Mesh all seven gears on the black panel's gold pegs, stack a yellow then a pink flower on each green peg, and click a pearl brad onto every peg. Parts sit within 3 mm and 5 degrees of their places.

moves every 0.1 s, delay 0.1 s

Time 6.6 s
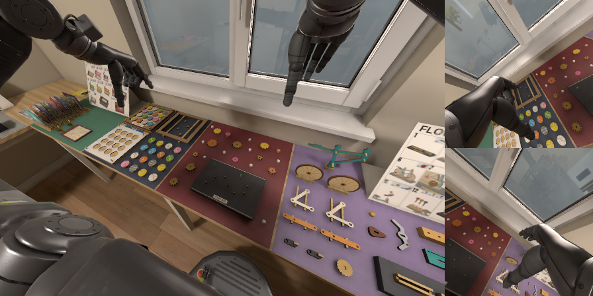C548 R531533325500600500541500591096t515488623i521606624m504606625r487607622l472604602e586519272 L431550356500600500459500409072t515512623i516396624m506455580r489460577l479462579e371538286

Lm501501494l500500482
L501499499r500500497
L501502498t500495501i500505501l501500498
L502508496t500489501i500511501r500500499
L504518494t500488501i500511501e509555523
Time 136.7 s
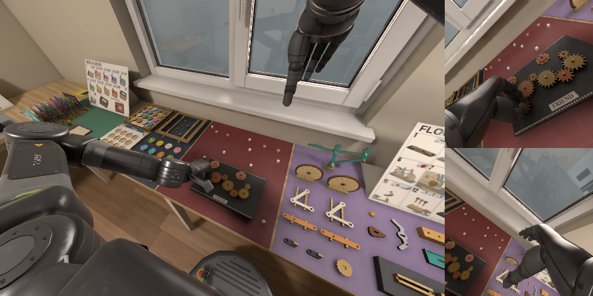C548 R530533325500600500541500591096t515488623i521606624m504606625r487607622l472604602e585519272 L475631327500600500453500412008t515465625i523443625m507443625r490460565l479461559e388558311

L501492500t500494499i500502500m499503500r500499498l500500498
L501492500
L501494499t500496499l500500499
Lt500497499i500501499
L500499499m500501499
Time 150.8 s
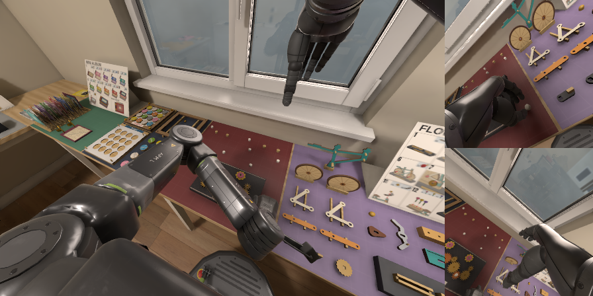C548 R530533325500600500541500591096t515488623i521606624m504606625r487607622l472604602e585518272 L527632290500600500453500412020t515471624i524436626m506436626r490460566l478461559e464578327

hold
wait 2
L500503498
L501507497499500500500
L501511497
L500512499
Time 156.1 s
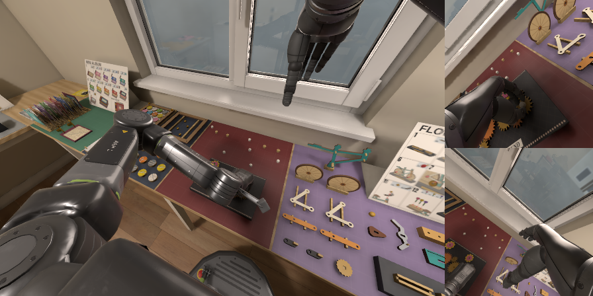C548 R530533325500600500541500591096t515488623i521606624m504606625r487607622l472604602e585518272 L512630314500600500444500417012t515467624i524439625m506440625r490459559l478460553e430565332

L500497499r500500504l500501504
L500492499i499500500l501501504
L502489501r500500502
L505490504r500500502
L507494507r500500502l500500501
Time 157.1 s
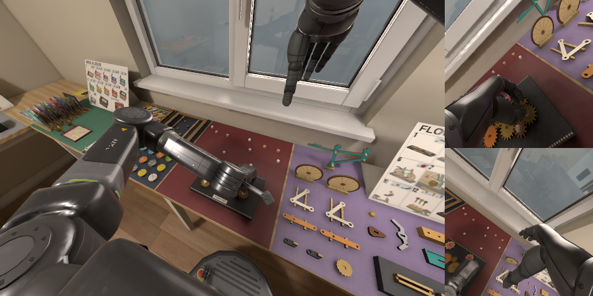C548 R530533325500600500541500591096t515488623i521606624m504606625r487607622l472604602e585519273 L515628318500600500444500417015t514469624i523438626m506438625r490460566l479461559e431564333

L499507500
L499500500
L498496498
L496495494t501500500
L494496490
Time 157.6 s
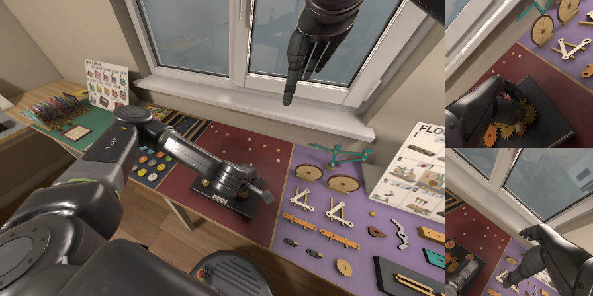C548 R530533325500600500541500591096t515488623i521606624m504606625r487607622l472604602e585518272 L514627317500600499444499417015t515468624i523438626m506438625r490460566l479461559e431563332

L492500489
L494505491
L497510495
L499510498
hold
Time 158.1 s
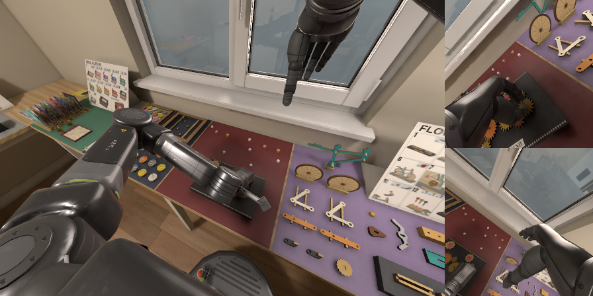C548 R530533325500600500541500591096t515488623i521606624m504606625r487607622l472604602e585518272 L512630314500600500444500417015t515468624i523438626m506438625r490460566l479461559e430566332

hold
hold
Lt500498500i500504499m500502500
Lt500496500i500506499m500505500
Li500506500
Lt500496500i500499500m500505500
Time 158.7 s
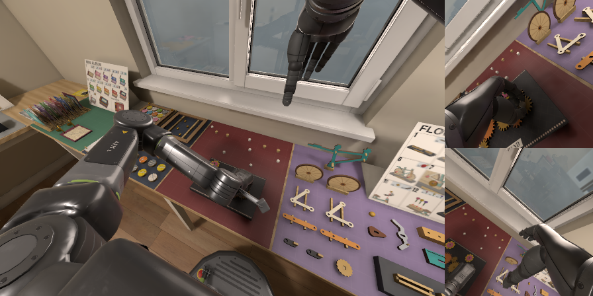C548 R530533325500600500541500591096t515488623i521606624m504606625r487607622l472604602e585518272 L512631314500600500444500417009t515465624i524441626m506442625r490460566l479461559e430566332

Lt500501500m500505500
Lt500499499i500503499m500501499
Lt500497499r500499499l500500499
L500497499r500499498l500500498
L501495499r500500497
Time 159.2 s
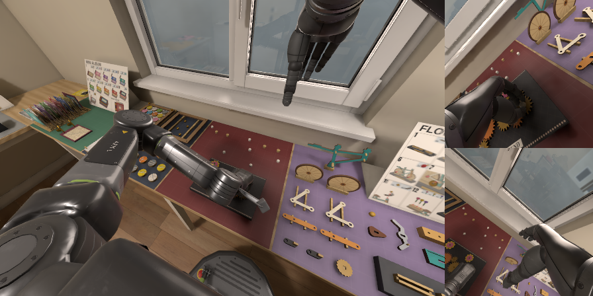C548 R530533325500600500541500591096t515488623i521606624m504606625r487607622l472604602e585518272 L512630314500600500444500417007t515465624i524441626m506443625r490459565l478461559e430566332

L501493499m500502500r500500498l501500498
L500493498i499503499m500501500r500500498
L500495499
L500497499
hold
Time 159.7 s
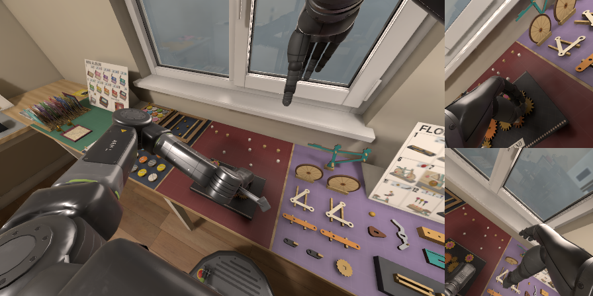C548 R530533325500600500541500591096t515488623i521606624m504606625r487607622l472604602e585518272 L512628314500600500444500417003t516462624i523445625m506445625r490460563l479461557e430565332

Lt499500501i500500501m500501501r500500504l500500503
Lt499498501i500503501m500504501
Lt500497500r500500503
L500498499t500507500i500493500m500492500
L500496499t500510500i500489500m500488500
L502493505e500492501
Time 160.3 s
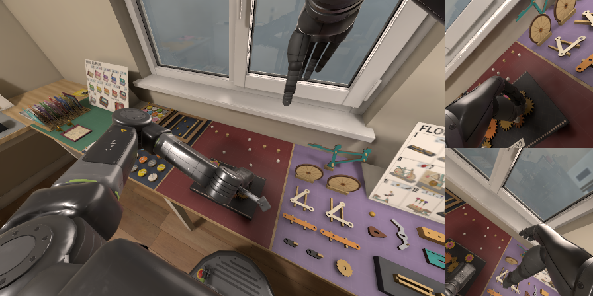C548 R530533325500600500541500591096t515488623i521606624m504606625r487607622l472604602e585518272 L512628314500600500444500417005t515464624i523444626m506443626r490460566l479461560e430564332

L506490515500499500500i500495500m500495500e500488502
L511491528500497500500e500488502
L515495540500497500500e501491501
L517500548500497500500e503494501
L518505551500496500500e507497502
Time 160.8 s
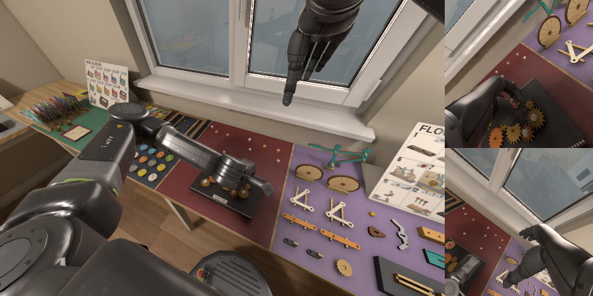C548 R530533325500600500541500591096t515488623i521606624m504606625r487607622l472604602e585519272 L516625327500600500446500416020t515471624i523436626m506436626r490460566l479461560e430560333

L517508548501496499500
L515510543501496499500
L512510534501497500500
L509508525501497500500
L506505514
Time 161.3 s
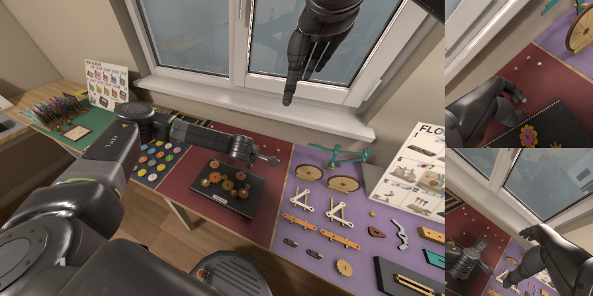C548 R530533325500600500541500591096t515488623i521606624m504606625r487607622l472604602e585518272 L523629347500600500452500413020t515471625i523436626m506435626r490460566l479461560e434561333

L503504505
L501503500
hold
hold
hold
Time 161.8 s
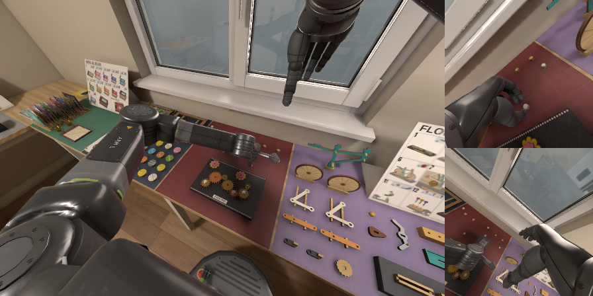C548 R530533325500600500541500591096t515488623i521606624m504606625r487607622l472604602e585518272 L525632351500600500453500412020t515471625i523436626m506435626r490460566l479461560e436563333

L499507499499499500500e502501500
L499515499
L499516499
L501510499
hold
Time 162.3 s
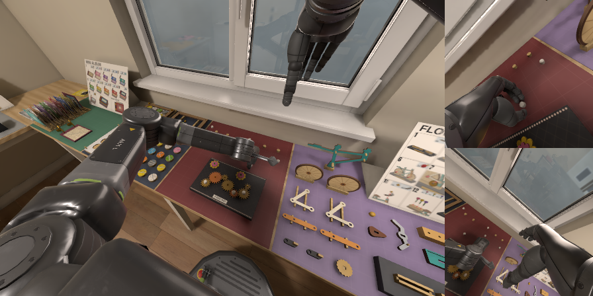C548 R530533325500600500541500591096t515488623i521606624m504606625r487607622l472604602e585518272 L524637351500600499453499411020t515471625i523436626m506435626r490460566l479461560e437565333

hold
L500500498
hold
Lt501499500
Lt500494500i500505500m500505500
hold
Li500506500m500506500
Lt501494500i500506500m500505500
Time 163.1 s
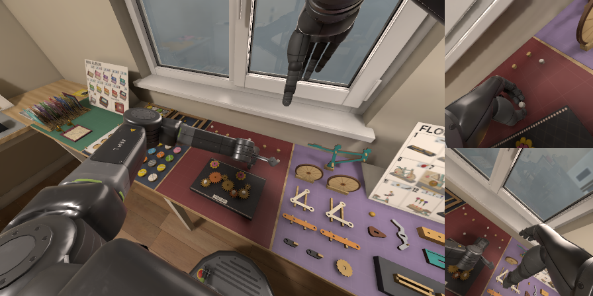C548 R530533325500600500541500591096t515488623i521606624m504606625r487607622l472604602e585518272 L525637351500600499453500411013t514468625i523440626m506440626r490460566l479461560e437565333

Lt501494498i500503499m500502499r500500499l500500499
Lt501491498i500504499m500503499r500500497l500500497
L500501500t501490497m500503498
Lt501492498i499504499m500504499r500500497
L500498500r500500497l501499498
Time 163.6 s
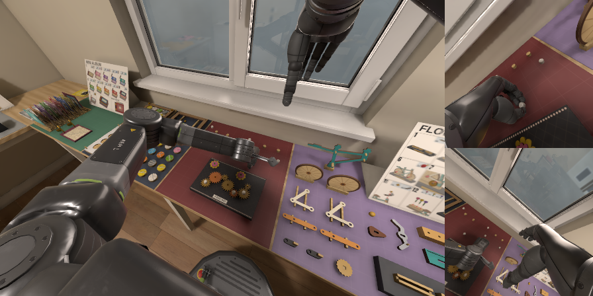C548 R530533325500600500541500591096t515488623i521606624m504606625r487607622l472604602e585518272 L525637351500600499453499412007t514465625i524443626m506443625r490460563l479461557e437565333

L500494499l501499498
L496488496r500500497l500499498
L490482489
L481477480
L473472471r499499499l500500499e473483498
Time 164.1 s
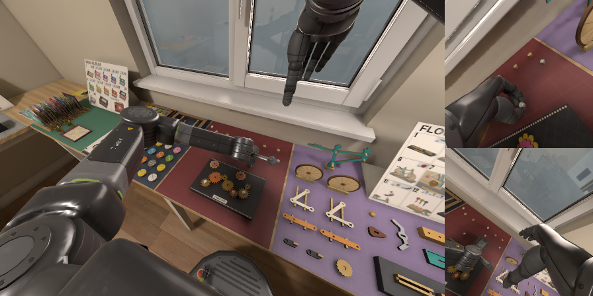C548 R530533325500600500541500591096t515488623i521606624m504606625r487607622l472604602e585518272 L522633348500600500453500411007t514465625i523443626m506443625r490460560l478460554e432562333

L466476464
L462485461
L461495460
L465499463e471501490
L471501469e478501491
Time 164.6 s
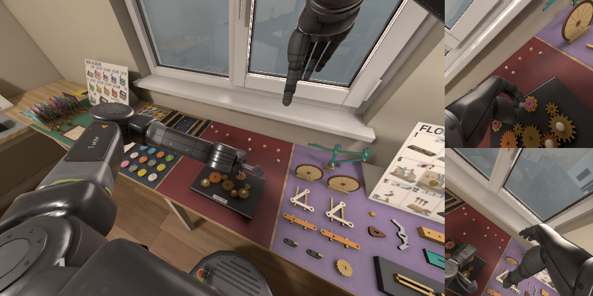C548 R530533325500600500541500591096t515488623i521606624m504606625r487607622l472604602e585518272 L505625331501600500454500411007t514465625i523443626m506443625r490459559l478460554e417559329

L479501477e484502493
L488502486e490502496
L495503494
L499503498
hold
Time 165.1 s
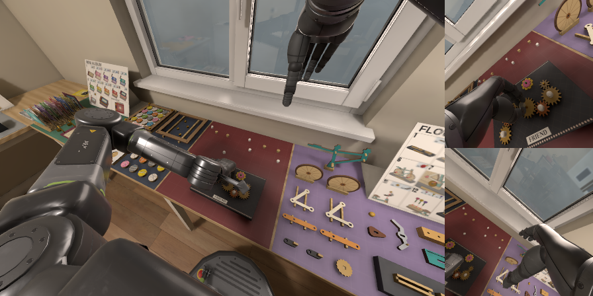C548 R530533325500600500541500591096t515488623i521606624m504606625r487607622l472604602e585519272 L497627324500600500454500411007t514465625i523443626m506443625r490459559l478460554e412561327

hold
hold
L501501499
L501504499501500500500
L501505499
L500504499
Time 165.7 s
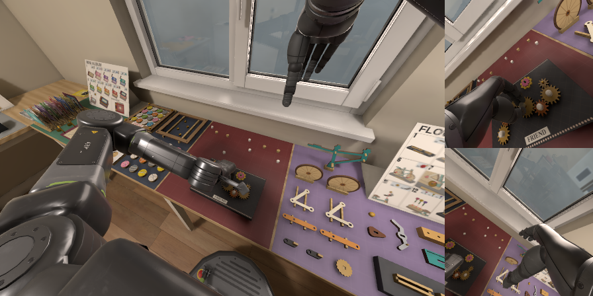C548 R530533325500600500541500591096t515488623i521606624m504606625r487607622l472604602e585519272 L497629324500600500453500411007t514465625i523443626m506443625r490459559l478460554e413562327

L500503499
L500504499
hold
hold
hold
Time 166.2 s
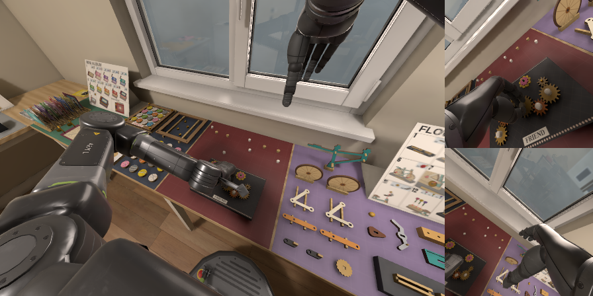C548 R530533325500600500541500591096t515488623i521606624m504606625r487607622l472604602e585519272 L497630324500600500454500411007t515465625i523443626m506443625r490459559l478460554e413563327

Lt500495499i500503499m500502499
Lt500498500i500501500m500501500
Lt500501500i500499500m500499500
Lt500501500i500498500
Lt500502500i500498500m500498500
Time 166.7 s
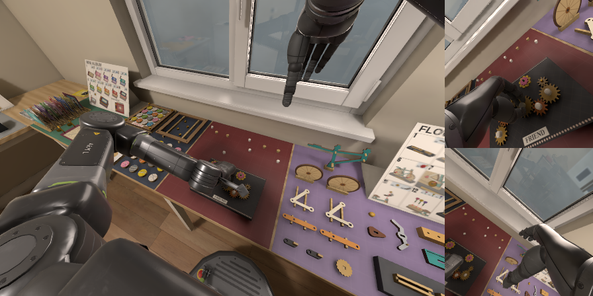C548 R530533325500600500541500591096t515488623i521606624m504606625r487607622l472604602e585519272 L497630324500600500454500411009t514466625i524443626m507443626r490459559l478460554e413563327

Lt500502500i500497500m500497500
Lt500503500i500497500m500497500
Lt501501500i500497500m500497500r500500502l500500502
Lr500502503l501502503
Lr501502503l501502503
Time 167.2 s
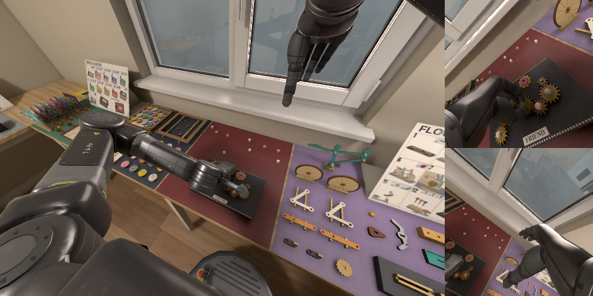C548 R530533325500600500541500591096t515488623i521606624m504606625r487607622l472604602e585519272 L497630324500600500454500411016t515469625i524438626m507439626r490460561l478460555e413563327

Lr500501503l501501503
L501495499r500500502
L501490499r500500502
L502489503r500500502l500500502
L504491506
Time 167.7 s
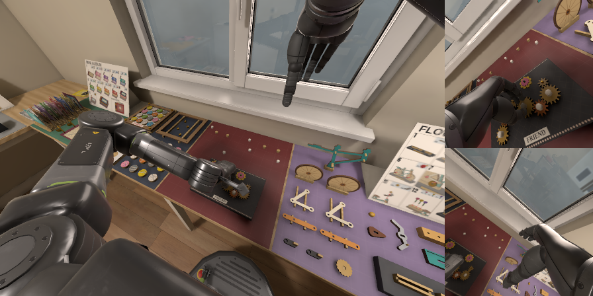C548 R530533325500600500541500591096t515488623i521606624m504606625r487607622l472604602e585519272 L497628324500600500453500411016t515469625i524438626m507438626r490461564l479461558e413562327

L506496508r500499501
L506500508r500499501
L504508505
L502512501
L500511499
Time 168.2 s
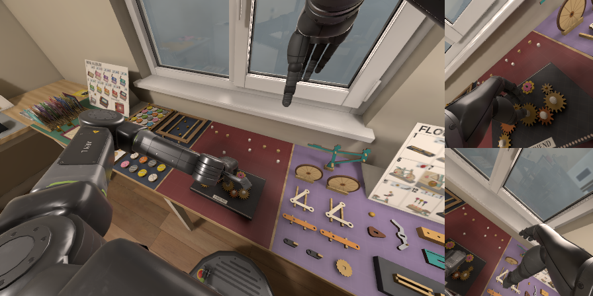C548 R530533325500600500541500591096t515488623i521606624m504606625r487607622l472604602e585519272 L500628328500600500453500412016t515469625i524438626m507438626r490460566l479461560e414561328

L499509499t501499500
L499503500t501499500e501498501
L499497500t502499500
L498495497
L496495492
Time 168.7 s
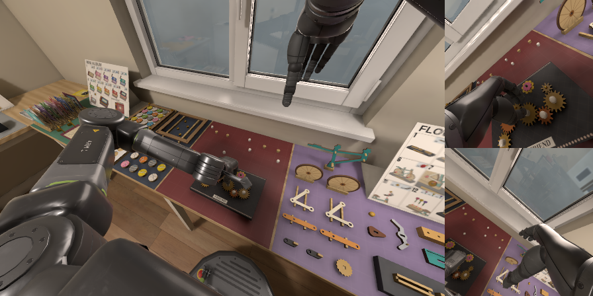C548 R530533325500600500541500591096t515488623i521606624m504606625r487607622l472604602e585519272 L499628327500600500454500411015t515468625i524438626m507438626r490460566l479461560e414560328

L494498489
L495502489t499500500
L497507492
L499510496
L500508499
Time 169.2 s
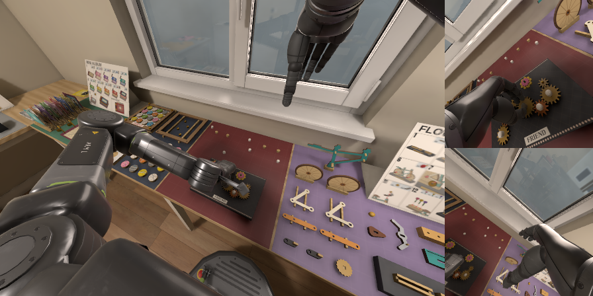C548 R530533325500600500541500591096t515488623i521606624m504606625r487607622l472604602e585519272 L497630324500600500454500411015t515468625i524438626m507438626r490460566l479461560e413563327

hold
hold
hold
Lt500495500i500506500m500506500
hold
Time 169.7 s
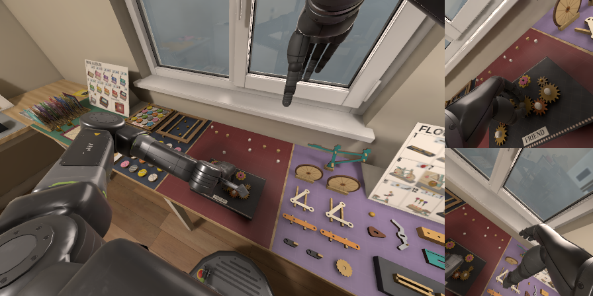C548 R530533325500600500541500591096t515488623i521606624m504606625r487607622l472604602e585519272 L497631324500600500454500411013t515467625i524439626m507439626r490460566l479461560e413563327

Lt500494500i500507500m500506500
Lt500500499i500506499
Lt501495499i499503499m500502499r500500499l500499499
Lt501495498r500500498l500499498
L500498498i499501499r500500497
L500495499l501500498
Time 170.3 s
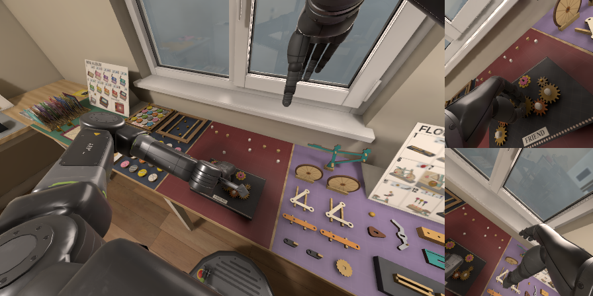C548 R530533325500600500541500591096t515488623i521606624m504606625r487607622l472604602e585519272 L497631324500600500454500411007t515466625i524443626m507443626r490460565l478460558e413563327

L501493499
L501492499
L501494499i500502499r500499499
hold
L500498499
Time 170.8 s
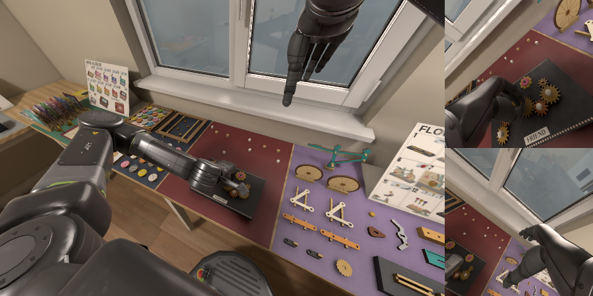C548 R530533325500600500541500591096t515488623i521606624m504606625r487607622l472604602e585519272 L497628324500600500453500411001t515461623i524446625m507445625r490459563l479461557e413562327

Lt500501501i500500501m500502500r500501504l500500503
Lt500499501i500503501m500505500
Lt500505501i500495501m500495500r500500502l500500502
L501497499t500509500i500489500m500489500r500500501
L501495501i500487500
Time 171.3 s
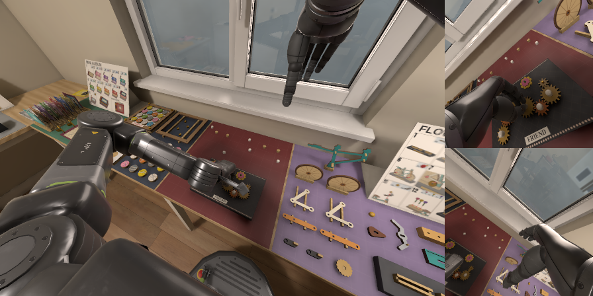C548 R530533325500600500541500591096t515488623i521606624m504606625r487607622l472604602e585519272 L497628324500600500454500411003t515463624i524445626m507445625r490460566l479461559e412562327

L500492510i500493500
L498491522e491487498
L497492536
L497496546
L497500551
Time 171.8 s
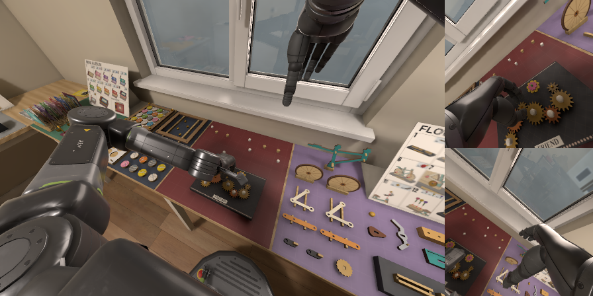C548 R530533325500600500541500591096t515488623i521606624m504606625r487607622l472604602e585519272 L496625334500600500454500411020t515470624i524435626m507436625r490460566l479461559e409557326

L496503553
L496505552e499496500
L496507551e503496502
L497508547
L497508540501501500500
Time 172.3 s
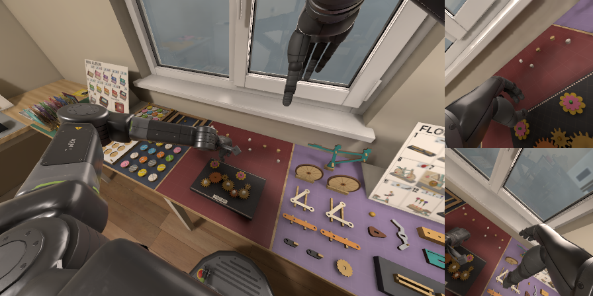C548 R530533325500600500541500591096t515488623i521606624m504606625r487607622l472604602e585518272 L495628360500600500453500412020t515470624i524435626m507436625r490460566l479461559e409556326

L498507530
L499504520
L500503510
L500503502
hold
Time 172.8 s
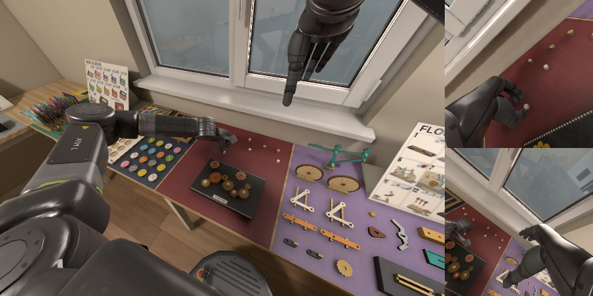C548 R530533325500600500541500591096t515488623i521606624m504606625r487607622l472604602e585518272 L494631372500600500453500412020t515470624i524435626m507436625r490460566l479461559e411557327

hold
hold
L500507499
L500515499499499500500
L500516499
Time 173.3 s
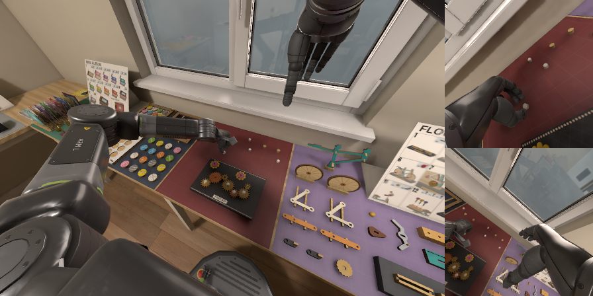C548 R530533325500600500541500591096t515488623i521606624m504606625r487607622l472604602e585518272 L494635372500600500453500412020t515470624i524435626m507436625r490460566l479461559e412559327

L501510499
hold
hold
L500500499
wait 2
Lt500496500i500505500m500505500
hold
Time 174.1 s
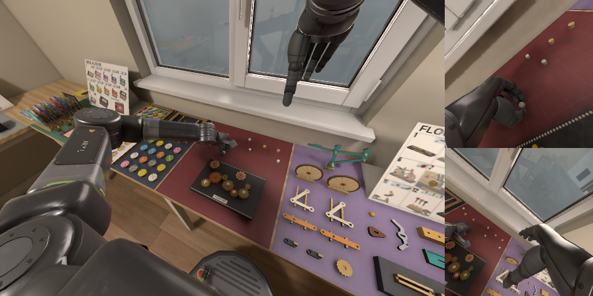C548 R530533325500600500541500591096t515488623i521606624m504606625r487607622l472604602e585519272 L494638372500600500453500412019t515470624i524436625m507436625r490460566l479461559e412560327

Lt500496500i500506500m500505500
Lt500497500i500507499m500505500
L500501497500500501500t499497500
Lt499497500
Lt500499499i499502499
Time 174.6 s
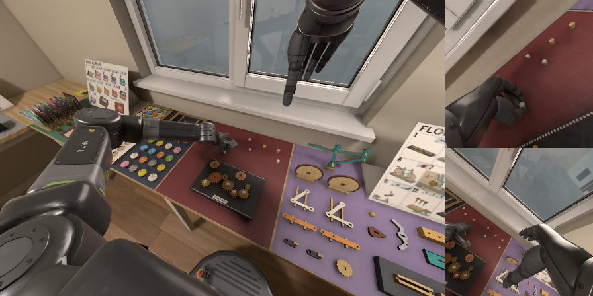C548 R530533325500600500541500591096t515488623i521606624m504606625r487607622l472604602e585519272 L494637372500600500454500411008t515466624i524442626m507443626r490460566l479461559e412560327

L500500498t501495498i499503499m499503498r500500498l500500498
L500496498r500500497
L500491497m500504499l500500497e498493500
L498486489m500503499r500500497e493491498
L495483477t500495499r500500497l501499498e487491495
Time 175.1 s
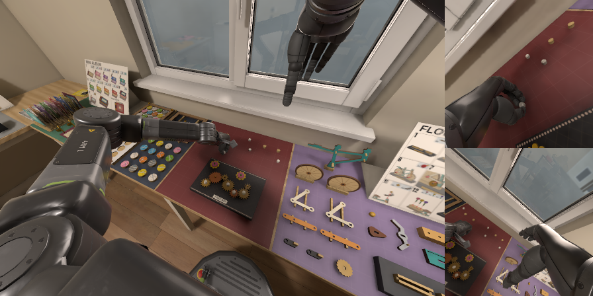C548 R530533325500600500541500591096t515488623i521606624m504606625r487607622l472604602e585518272 L494636372500600500454500411007t516465624i524443625m506444625r490460563l479461557e411558327

L491479463l501499498e478492490
L489475454e476491488
L488479447m500502499r499499498l500500498e476494487
L488486445e478498487
L489493448e483501489
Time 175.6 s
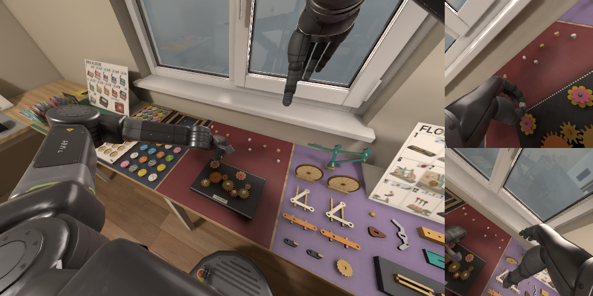C548 R530533325500600500541500591096t515488623i521606624m504606625r487607622l472604602e585518272 L489626352500600500453500411007t515465624i524443625m506444625r490460560l479460554e401555322

L490498453e487502491
L492501464
L495501475
L497502487
L499503494
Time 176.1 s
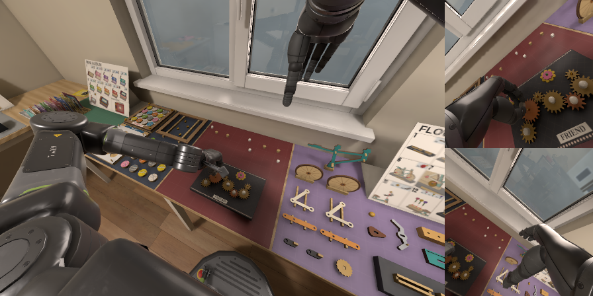C548 R530533325500600500541500591096t515488623i521606624m504606625r487607622l472604602e585519272 L484626334500600500454500411007t515465624i524443625m506444625r490459559l479460554e397557319

hold
hold
L501499499
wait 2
L500502499
L501504499
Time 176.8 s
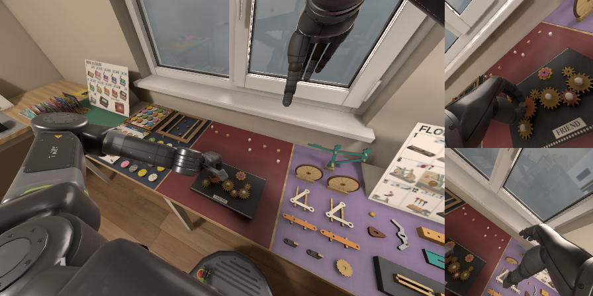C548 R530533325500600500541500591096t515488623i521606624m504606625r487607622l472604602e585519272 L484627334500600500453499411007t515465624i524443625m506444625r490459559l479460554e397557319

L501505499
L501504499
L500504499
L500504499
hold
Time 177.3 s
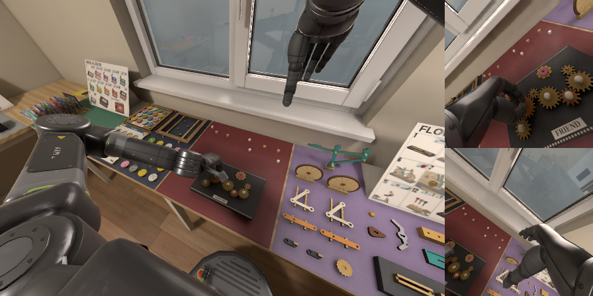C548 R530533325500600500541500591096t515488623i521606624m504606625r487607622l472604602e585519272 L484630334500600500454499411007t515465624i524443625m506444625r490459559l479460554e397558319

hold
hold
Lt500496499i500502500r500499500
Lt500499500i500501500m500501500
Lt500501500i500499500m500499500r500501500
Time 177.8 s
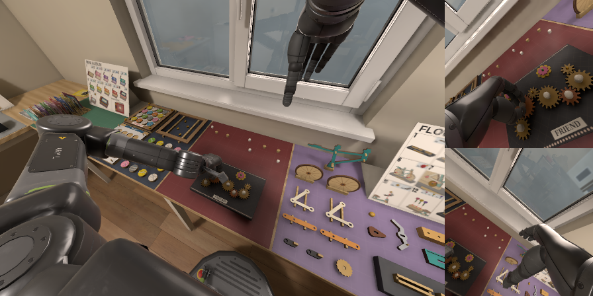C548 R530533325500600500541500591096t515488623i521606624m504606625r487607622l472604602e585519272 L484630334500600500453499411007t515466624i524443626m506443625r490459559l479460554e397559319

Lt500501500i500498500m500498500r500501500
Lt500502500i500497500m500498500
Lt500502500m500498500
hold
Lt500500499i500498500m500497500r500500502l500500502
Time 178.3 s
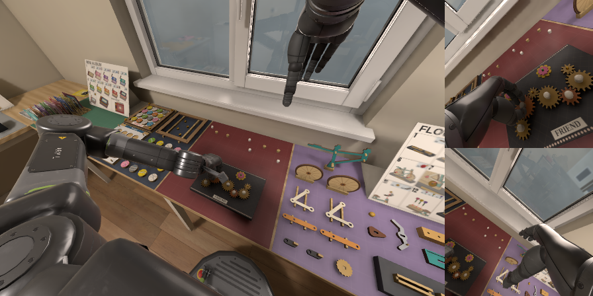C548 R530533325500600500541500591096t515488623i521606624m504606625r487607622l472604602e585519272 L484630334500600500453499411013t515469624i524440626m506441625r490460559l479460553e397559319

Lt500499500r500500504l500500503
L500495499r500500504l500500503
L501490499t500500501r500499503l500500503
L503489502r500500502
L505492506r500500502
L506496509r500500502l500500501
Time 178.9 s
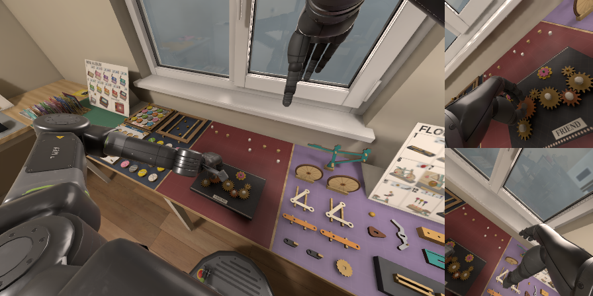C548 R530533325500600500541500591096t515488623i521606624m504606625r487607622l472604602e585519272 L485628334500600500454499411015t515468625i524438626m506438625r490460564l478460558e397558319

L506500508
L504507505r500500501
L501512501l501501501
L499511499
L498509499500500500500
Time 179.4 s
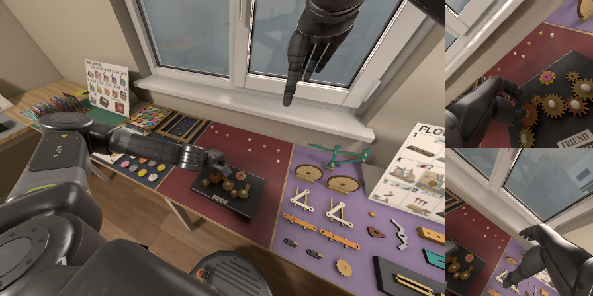C547 R530533325500600500541500591096t515488623i521606624m504606625r487607622l472604602e585519273 L487628338500600500453500412016t514469625i524438626m506438625r490460566l478460559e399558321

L499504500t501499500e500500500
L498498500e500495500
L497495496e497496498
L496495492
L496498489
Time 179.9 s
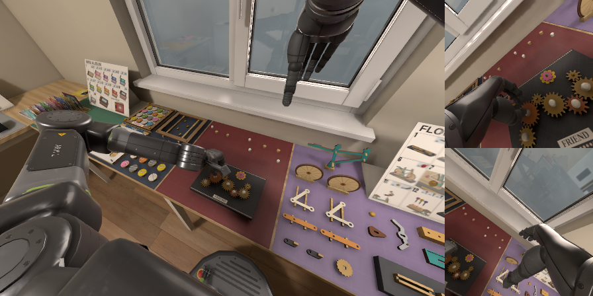C548 R530533325500600500541500591096t515488623i521606624m504606625r487607622l472604602e585519272 L486627337500600499453499412014t515468624i524438626m506438625r490460566l479461559e398557320

L495502489t500501500
L497507492
L499510496
L501508499
hold
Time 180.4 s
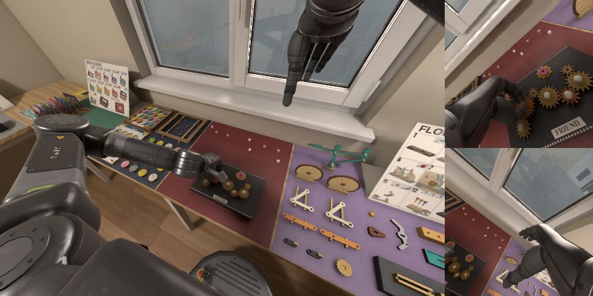C548 R530533325500600500541500591096t515488623i521606624m504606625r487607622l472604602e585519272 L484630334500600500453500412015t515468624i524438626m506438625r490460566l479461559e397559319

hold
hold
Lt500494500i500506500m500505500
hold
Li499507500m500505500
Lt500500499i499507500m500506500
